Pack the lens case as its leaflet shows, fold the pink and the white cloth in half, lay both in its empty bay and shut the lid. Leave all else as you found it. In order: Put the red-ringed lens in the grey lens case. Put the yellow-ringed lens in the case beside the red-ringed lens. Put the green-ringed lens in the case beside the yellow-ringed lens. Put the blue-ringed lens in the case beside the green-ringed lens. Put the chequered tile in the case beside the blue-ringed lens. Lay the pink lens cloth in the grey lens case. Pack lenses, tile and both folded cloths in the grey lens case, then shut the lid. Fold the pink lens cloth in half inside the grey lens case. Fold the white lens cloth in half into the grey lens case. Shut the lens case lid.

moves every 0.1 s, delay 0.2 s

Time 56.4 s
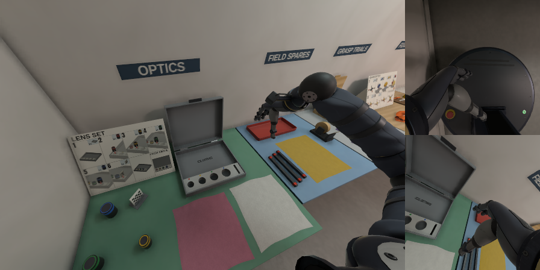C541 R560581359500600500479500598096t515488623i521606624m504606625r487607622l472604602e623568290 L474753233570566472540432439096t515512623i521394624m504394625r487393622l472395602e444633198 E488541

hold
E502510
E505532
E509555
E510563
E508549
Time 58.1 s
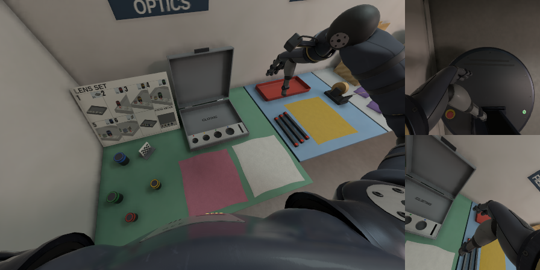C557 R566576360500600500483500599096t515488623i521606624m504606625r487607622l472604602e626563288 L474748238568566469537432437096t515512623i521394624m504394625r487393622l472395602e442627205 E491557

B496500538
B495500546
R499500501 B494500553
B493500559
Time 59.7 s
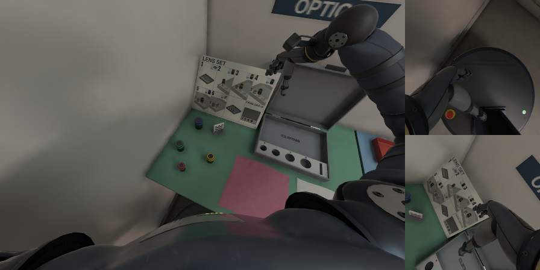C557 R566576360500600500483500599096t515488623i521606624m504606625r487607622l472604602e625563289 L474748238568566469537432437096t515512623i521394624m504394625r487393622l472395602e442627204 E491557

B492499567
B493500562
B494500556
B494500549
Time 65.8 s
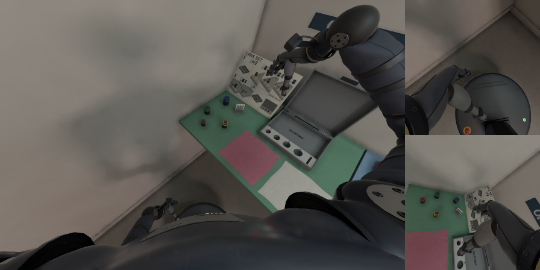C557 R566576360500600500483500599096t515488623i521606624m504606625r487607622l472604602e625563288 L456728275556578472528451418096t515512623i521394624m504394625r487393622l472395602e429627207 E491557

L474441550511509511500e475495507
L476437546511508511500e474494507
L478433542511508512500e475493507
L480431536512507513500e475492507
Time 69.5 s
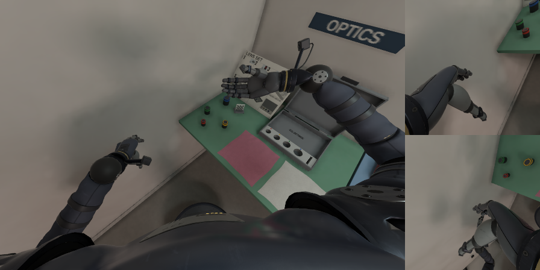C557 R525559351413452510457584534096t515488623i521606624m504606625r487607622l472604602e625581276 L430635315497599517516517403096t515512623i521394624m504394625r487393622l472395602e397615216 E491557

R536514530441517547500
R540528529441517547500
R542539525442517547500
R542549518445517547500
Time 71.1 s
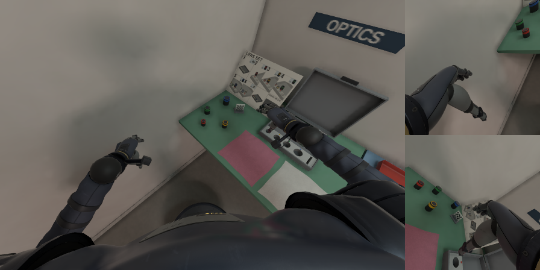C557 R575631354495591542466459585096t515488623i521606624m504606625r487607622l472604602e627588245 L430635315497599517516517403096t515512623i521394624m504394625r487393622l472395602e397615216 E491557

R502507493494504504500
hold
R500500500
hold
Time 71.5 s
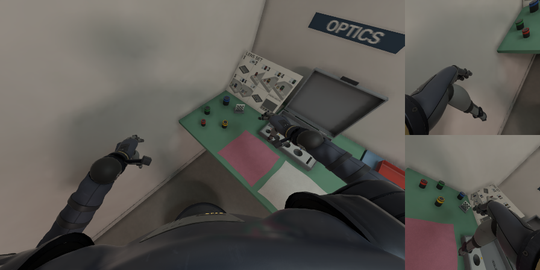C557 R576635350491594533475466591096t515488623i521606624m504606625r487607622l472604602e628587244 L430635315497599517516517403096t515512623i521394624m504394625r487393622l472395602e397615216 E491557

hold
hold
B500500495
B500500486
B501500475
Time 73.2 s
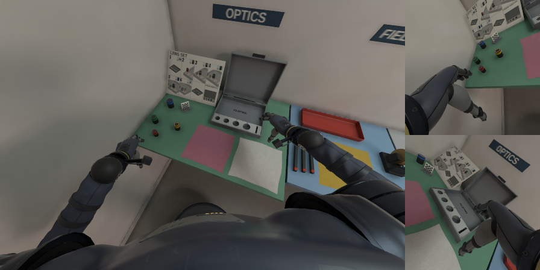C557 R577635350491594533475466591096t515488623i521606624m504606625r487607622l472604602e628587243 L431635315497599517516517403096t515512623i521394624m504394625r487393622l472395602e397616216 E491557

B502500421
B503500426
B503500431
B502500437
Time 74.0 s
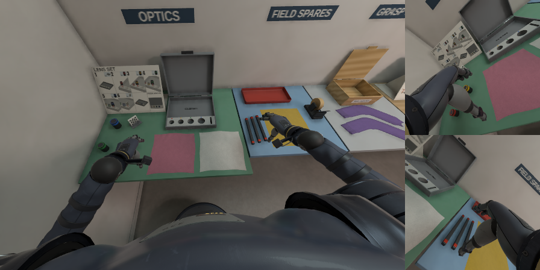C557 R577635350491594533475466591096t515488623i521606624m504606625r487607622l472604602e627588243 L430635315497599517516517403096t515512623i521394624m504394625r487393622l472395602e397615216 E491557

R499500500 L499500499 B501500480
R499500500500499500500 B501500490
R499500501 L499500500 B505500498
B517500501
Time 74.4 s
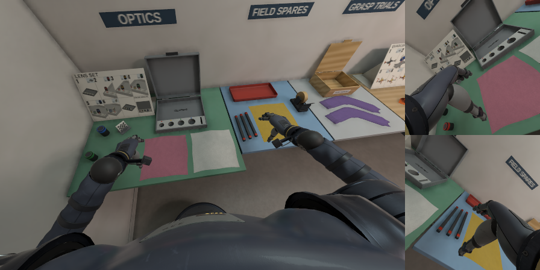C557 R576635350491594533475466591096t515488623i521606624m504606625r487607622l472604602e627587244 L430635315497599517516517403096t515512623i521394624m504394625r487393622l472395602e397615216 E491557

L499501501 B533500501
B546500500
R499503506 B555500500
B558500500
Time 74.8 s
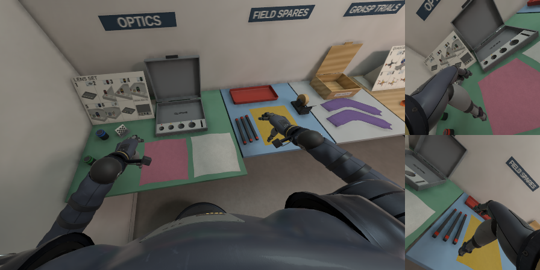C557 R576635350491594533474466590096t515488623i521606624m504606625r487607622l472604602e628587241 L430635315497598517516518403096t515512623i521394624m504394625r487393622l472395602e397615213 E491557

B556500500
B549500500
B537500501
B522500501
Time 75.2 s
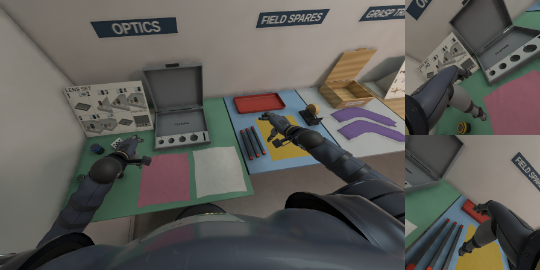C557 R576636350491594533474466591096t515488623i521606624m504606625r487607622l472604602e628587241 L430636315497599517516517403096t515512623i521394624m504394625r487393622l472395602e398615213 E491557

hold
hold
hold
hold
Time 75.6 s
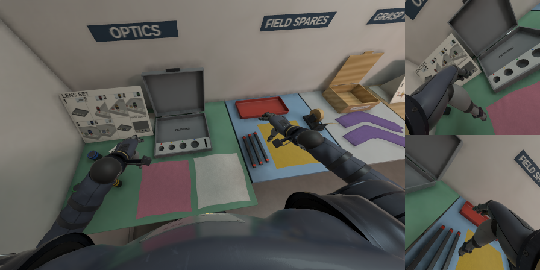C557 R576636350491594533474466591096t515488623i521606624m504606625r487607622l472604602e628587244 L430636315497599517516517403096t515512623i521394624m504394625r487393622l472395602e397615215 E491557

hold
hold
hold
hold
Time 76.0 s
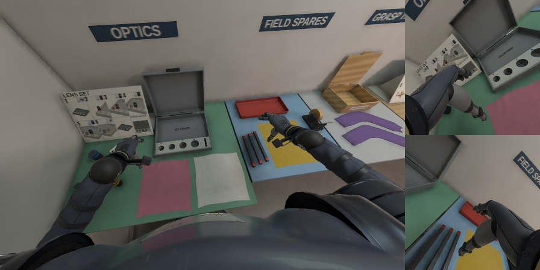C557 R576636350491594533474466591096t515488623i521606624m504606625r487607622l472604602e628587243 L430636315497599517516517403096t515512623i521394624m504394625r487393622l472395602e397615215 E491557

hold
hold
hold
hold
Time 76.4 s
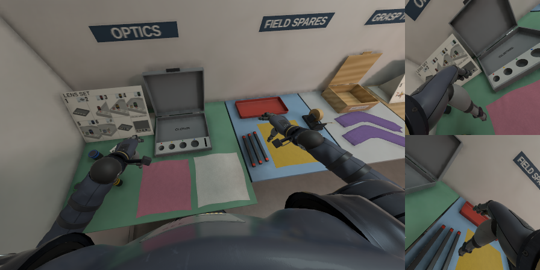C557 R576635350491594533474466590096t515488623i521606624m504606625r487607622l472604602e628587244 L430635315497598517516517403096t515512623i521394624m504394625r487393622l472395602e397615216 E491557

Li501500500r500516501l500505503
Li502500500m501500500r500543492l502528507
Li502500500m502500500r502561465l507558491
Lr503545448l507557462
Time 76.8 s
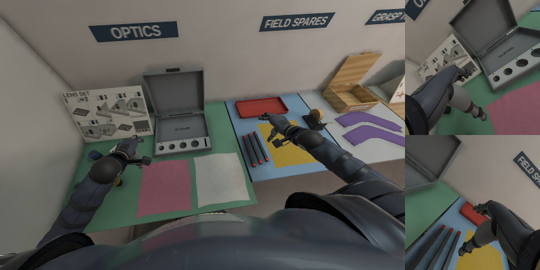C557 R576635350491594533474466590096t515488623i521606624m504606625r487607622l472604602e628587244 L430635315497598517516517403096t515512623i523394624m505394625r487428618l474417609e397615216 E491557

Li501500500r502519458l503531453
Ll501505470
Ll500499489
Lt500498501i500504501m500502500r500500498l501499497
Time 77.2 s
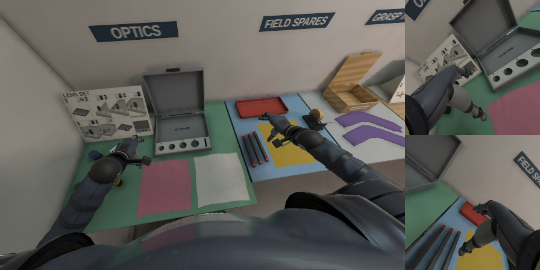C557 R576635350491594533474466590096t515488623i521606624m504606625r487607622l472604602e628587244 L430635315497599517516517403096t515512623i524394624m506394625r490460569l478462563e397615216 E491557

L496501497500498500500t500489501i500514501m500511500
L490503492499496500500t500489501i500514501m500512500
L480505483498493499500t500487500i500511500m500512500
L471507475497489498500t500488500i500511500m500512500
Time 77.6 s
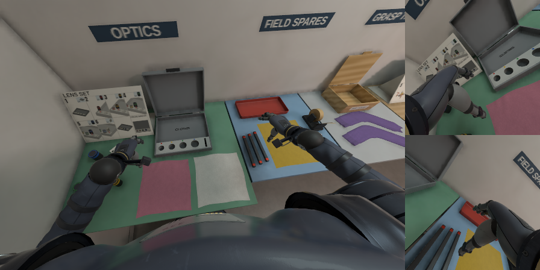C557 R576635350491594533474466590096t515488623i521606624m504606625r487607622l472604602e628587244 L427636313497599516520516403079t515501624i524409626m506405625r490460567l479461560e397615213 E491557

L465509470497486498500t500487500i500511500m500512500
L462511468497485498500t500493500i500505500m500512500
L461511467497484499500t500495500i500505500m500505500
L461511467496484499500t500496500i500503500m500504500
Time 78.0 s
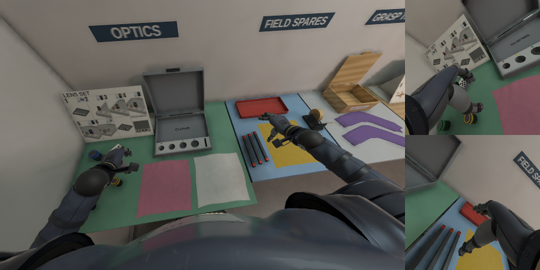C557 R576635350491594533474466590096t515488623i521606624m504606625r487607622l472604602e628587244 L415640301497599512537512408055t515489624i524419626m506418625r490460567l479461560e395608199 E491557

L461510468496484498500
L460511467496484498500t500495499i500503499m500504499r500500499l500500499e505482470
L460511467496485499500t500499500i500500499m500501500
L461511467496485499500i500499500
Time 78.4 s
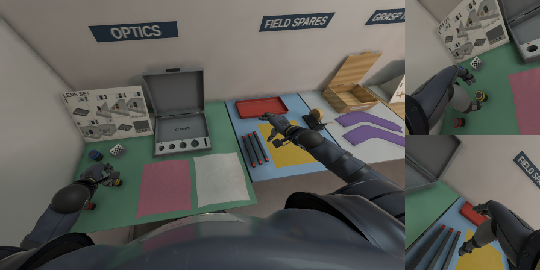C557 R576635350491594533474466590096t515488623i521606624m504606625r487607622l472604602e628587244 L398644287498600506558506419046t515484624i524423625m506423625r490460567l479461560e397600184 E491557

L462512468497486499500
L464515470497488499500
L468517473498492499500
L473519477499496500500e505489488
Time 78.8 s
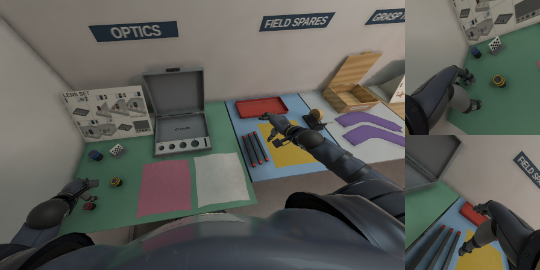C557 R576635350491594533474466590096t515488623i521606624m504606625r487607622l472604602e628587244 L380650271500600501574500433047t515485624i524422625m506423625r490460566l479461559e402595174 E491557

L481517483499498500500e502491492
L488512490
L494506495
hold
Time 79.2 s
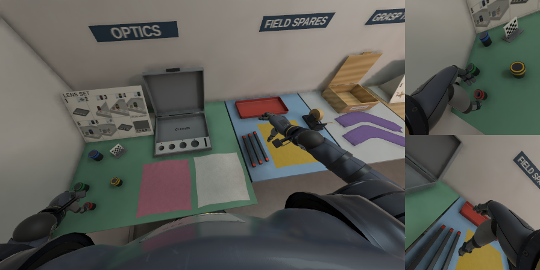C557 R576635350491594533474466590096t515488623i521606624m504606625r487607622l472604602e628587244 L373657265501600500576499435047t515485624i524422625m506423625r490460566l479461559e403591171 E491557

hold
hold
L500504500t500495500i500505500m500505500
L500508500
L500514500t500495500i500505500m500505500
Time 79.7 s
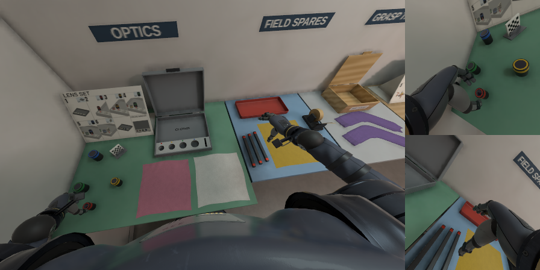C557 R576635350491594533474466590096t515488623i521606624m504606625r487607622l472604602e628587244 L373657265501600500576499435047t515484624i524422625m506423625r490460566l479461559e404591171 E491557

L499518500t500496500i500505500m500505500
L499517500t500496500i500505500m500505500
L500513500t500496500i500505500m500505500
L500507500t500496500i500505500m500505500
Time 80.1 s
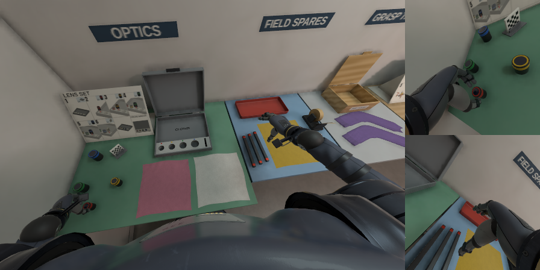C557 R576635350491594533474466590096t515488623i521606624m504606625r487607622l472604602e628587244 L373664265501600500576499435033t515478624i524429625m506430625r490460566l479461559e405594172 E491557

L500503500t499496500i500505500m500505500
Lt499496500i500505500m501500500
Lt500494498i500503499m500503498
Lt502481494i499508497m500510496r500499498l500500498
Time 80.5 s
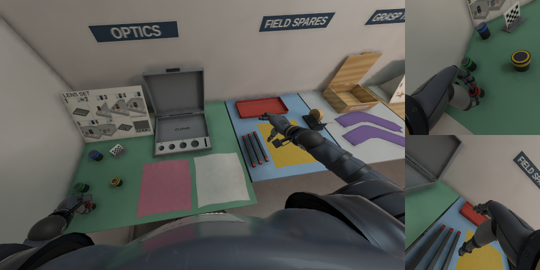C557 R576635350491594533474466590096t515488623i521606624m504606625r487607622l472604602e628587244 L372666265501600500576499435025t515475625i524435626m506435626r490460566l479461559e406596172 E491557

Lt503470489i498514495m499516494r500500497
L500496500t503476492i498511496m500512495r500500497l501500497
L501490500r500500497
L502478503r500500497l501499498
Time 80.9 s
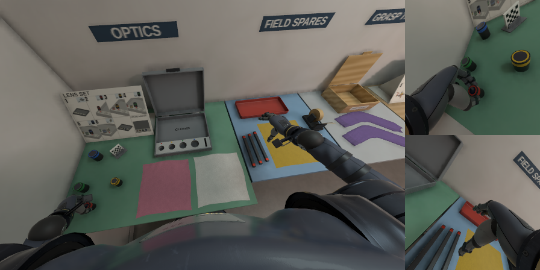C557 R576635350491594533474466590096t515488623i521606624m504606625r487607622l472604602e628587244 L373666265501600500576499435022t515473624i524436625m506436625r490460563l479461557e406595172 E491557

L506469506m499512495r500500497l500499498e490489498
L512464513500501500500e487492503
L520465521500503500500t502475492i498512497r500499497l500500498e486499510
L527474530500506500500t503472490i498514496m500514494l500499498e484508519
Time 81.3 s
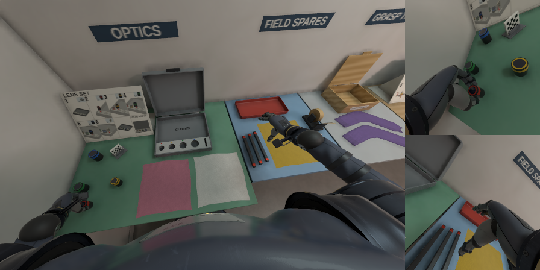C557 R576635350491594533474466590096t515488623i521606624m504606625r487607622l472604602e628587244 L374656266500600500576499435022t516473624i524436625m506436625r490460560l479460554e403592172 E491557

L533486535500510500500t503469488i497516495m500516493r500499498l500499498e481512528
L536494539500512500500t503468487i497517494r500499498l500499498
L537498540500513500500
L538500540500514500500r499499499
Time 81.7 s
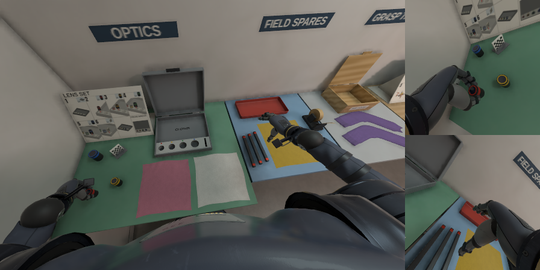C557 R576635350491594533474466590096t515488623i521606624m504606625r487607622l472604602e628587244 L386647280500600500568500427021t516472624i524436625m507436625r490459557l478459552e395597182 E491557

L538500540500514500500
L539500541500514499500
L539499541500514499500
L538499540500514499500
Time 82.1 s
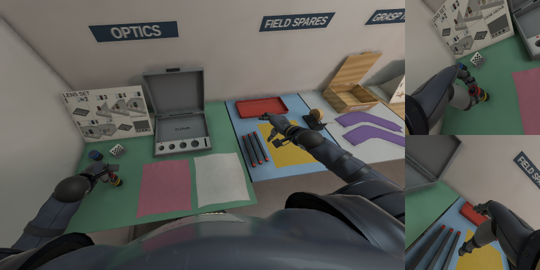C557 R576635350491594533474466590096t515488623i521606624m504606625r487607622l472604602e628587244 L402647297499600499552500415021t516472624i524436625m507436625r490458556l478459551e391606201 E491557

L538499540501514499500
L539500540501514499500
L539500540501513500500
L538500540500513500500
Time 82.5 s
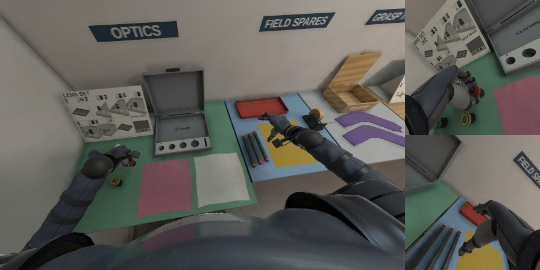C557 R576635350491594533474466590096t515488623i521606624m504606625r487607622l472604602e628587244 L421647317500600499531499405021t516472624i524436625m507436625r490458556l478459551e395615221 E491557

L537501539500513499500
L533506535501511499500
L527513528501508500500
L517518518
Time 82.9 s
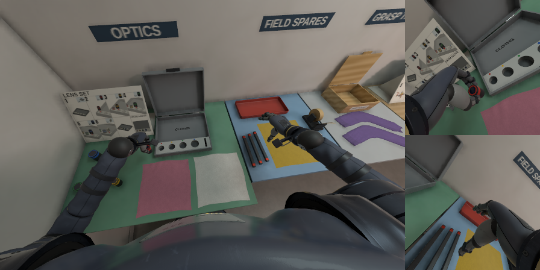C557 R576635350491594533474466590096t515488623i521606624m504606625r487607622l472604602e628587244 L436648333500600499513499401021t516472624i524436625m507436625r490458556l478459551e403619240 E491557

L509519509501501499500
L504516503
L500510500
L499504499500500500500t503475491i498513495m499513494r500498499
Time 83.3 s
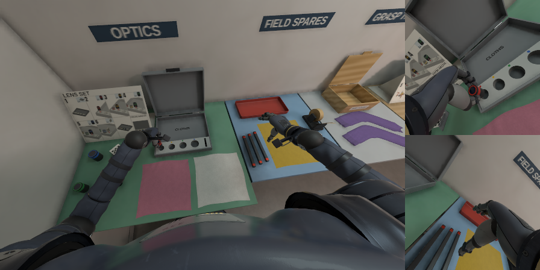C557 R576635350491594533474466590096t515488623i521606624m504606625r487607622l472604602e628587244 L441655339500600500510500400021t516472624i524436625m507436625r490458556l478459551e407621243 E491557

Lt502478493i498511496m499512495
L500500500
hold
hold
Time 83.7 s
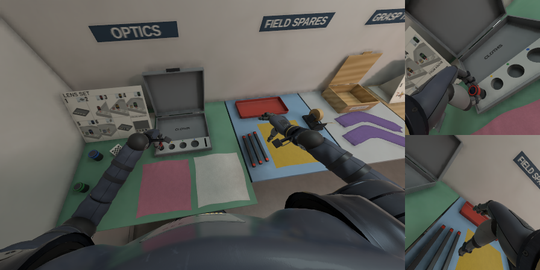C557 R576635350491594533474466590096t515488623i521606624m504606625r487607622l472604602e628587244 L441656339500600500510500400022t516473624i524436625m506436625r490457555l478459551e407621243 E491557

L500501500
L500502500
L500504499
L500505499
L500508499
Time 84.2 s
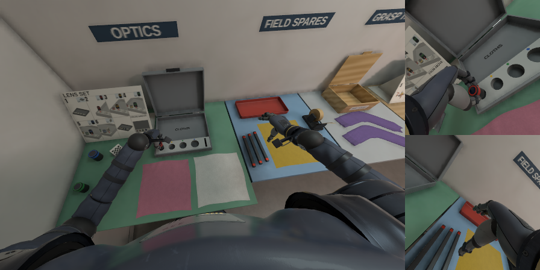C557 R576635350491594533474466590096t515488623i521606624m504606625r487607622l472604602e628587244 L441657339500600500510500400022t516473624i524436625m506436625r490457555l478459551e408621243 E491557

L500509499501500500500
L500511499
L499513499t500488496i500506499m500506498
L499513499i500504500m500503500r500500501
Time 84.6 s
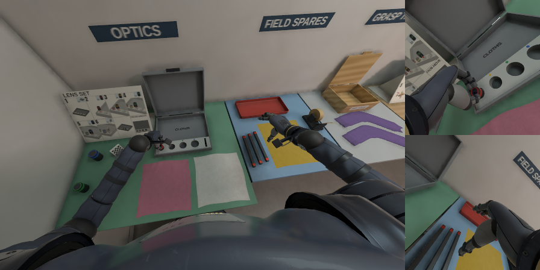C557 R576635350491594533474466590096t515488623i521606624m504606625r487607622l472604602e628587244 L441660339500600501510500400000t517456619i522445622m506445621r490457555l478459551e408622241 E491557

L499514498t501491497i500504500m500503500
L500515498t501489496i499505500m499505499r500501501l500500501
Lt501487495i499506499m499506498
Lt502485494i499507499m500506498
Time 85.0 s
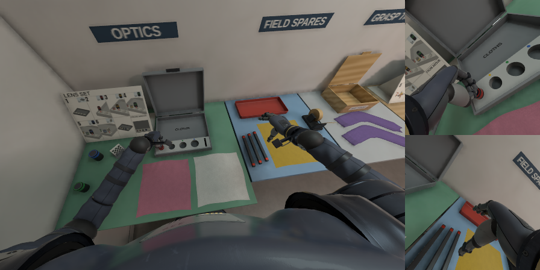C557 R576635350491594533474466590096t515488623i521606624m504606625r487607622l472604602e627587245 L440661340500600503510503401000t517455620i522447621m506448621r490457556l478459551e408622242 E491557

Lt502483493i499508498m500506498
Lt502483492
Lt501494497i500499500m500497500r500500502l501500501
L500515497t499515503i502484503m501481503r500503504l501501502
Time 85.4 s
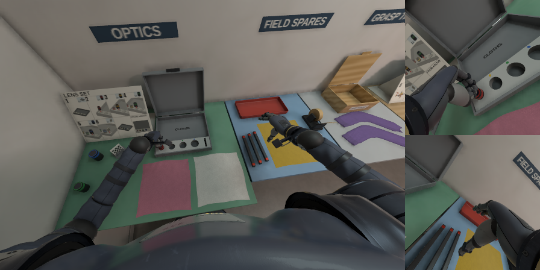C557 R576635350491594533474466590096t515488623i521606624m504606625r487607622l472604602e627587245 L440661340500600503510503401000t516455620i522449622m506451622r490457557l478459552e408622242 E491557

L500511497t499530504i503475503m501476503r500501505l500501505
L499505497t499534505i501476504m501473504r500501503l500501503
L495495494t500535503i500476502m500479502r500500502e492496499
L490484489t499530501i499491500m500492500r500500502l500500502
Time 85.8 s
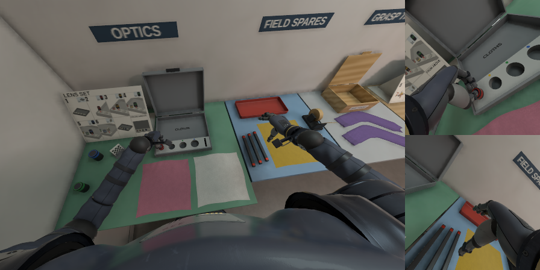C557 R576635350491594533474466590096t515488623i521606624m504606625r487607622l472604602e627587244 L441660339500600502510502400027t516469622i524427625m507427625r490459562l478460556e408622242 E491557

L482473483500499500500t500505500i500497500r500500502
L475474475500496500500t500494500i500501500m500502500r500500502
L468482469500492500500r500500502l501500501
L464490465499489500500t500495500i500501500r500500502
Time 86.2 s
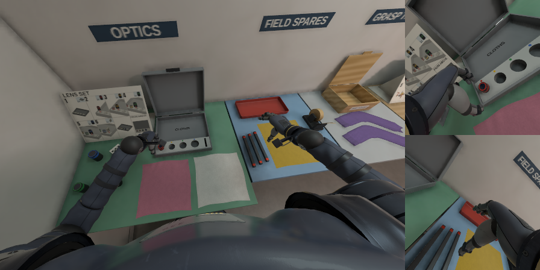C557 R576635350491594533474466590096t515488623i521606624m504606625r487607622l472604602e628587244 L432651330500600501514501401055t515490624i524419625m506419625r490459564l478460558e401619236 E491557

L462496464499486500500
L461499463499485500500l500501501
L461501462499484500500
L462501462500484500500
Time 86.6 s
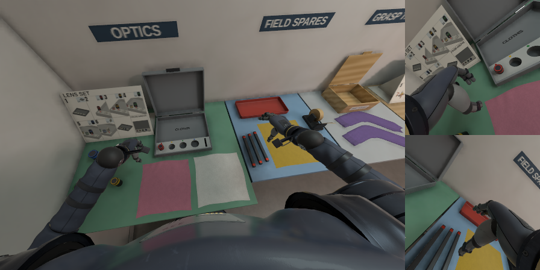C557 R576635350491594533474466590096t515488623i521606624m504606625r487607622l472604602e628587244 L416649314501600500534500406052t515487624i524420625m506420625r490459566l478461559e394613219 E491557

L463503464500485501500
L465506466499488501500
L468511470499492500500e494479467
L473515474500495500500e496480472
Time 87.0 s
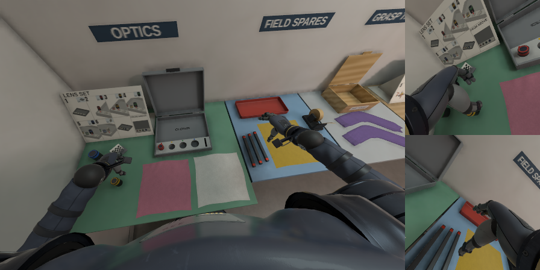C557 R576635350491594533474466590096t515488623i521606624m504606625r487607622l472604602e628587244 L403650301500600500550500414052t515487624i524420625m506420625r490459566l478461559e391606202 E491557

L481514482e499487480
L489510489
L495505495
hold
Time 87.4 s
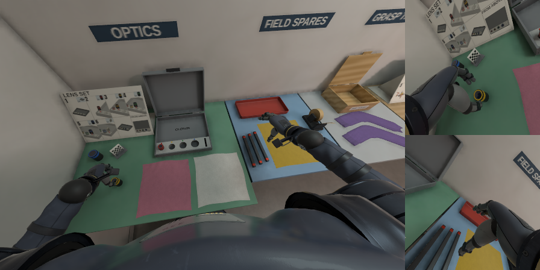C557 R576635350491594533474466590096t515488623i521606624m504606625r487607622l472604602e628587244 L394655292501600500554500416052t515487624i524420625m506420625r490459566l478461559e390599192 E491557

hold
L500504500t500496500i500504500m500504500
L500509500t500495500i500505500m500505500
L500514500i500505500m500505500
L500518500t500496500i500505500m500505500
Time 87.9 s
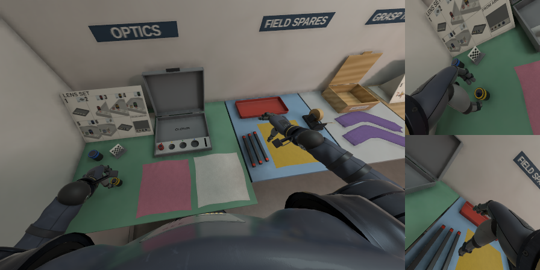C557 R576635350491594533474466590096t515488623i521606624m504606625r487607622l472604602e628587244 L394657292500600500554500416048t515485624i524422625m506422625r490459566l478461559e391600192 E491557

L500517500t500496500i500505500m500505500
L500513499i500505500m500505500
L500507499t500496500i500505500m500505500
Lt499496500i500505500m500505500
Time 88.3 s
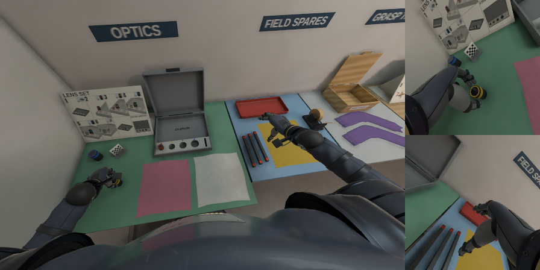C557 R576635350491594533474466590096t515488623i521606624m504606625r487607622l472604602e628587244 L394664292500600500554500416035t516479624i524429625m506429625r490459566l478461559e393602192 E491557

Lt499496500i500505500m500499500
L500500500t500495499i500503499m500503499
Lt502482495i499509497m499510496r500500498l501500498
Lt503470490i498515495m499516494r500500497
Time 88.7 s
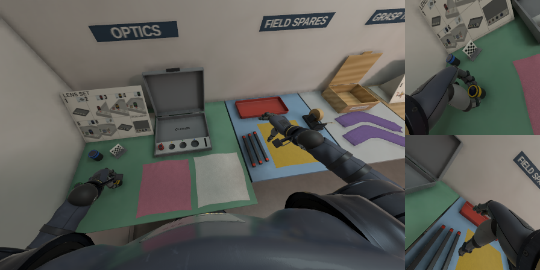C557 R576635350491594533474466590096t515488623i521606624m504606625r487607622l472604602e628587244 L394665291500600500554500416030t515477624i524433626m506431626r490459566l478461559e394603192 E491557

L500495500t504467487i498517494m499517493r500500497l501499497
L500489501t504467487i497518494m500517493r500500497
L503477503t504467488i497518494r500500497l501500498
L508467506r500500497l500500498
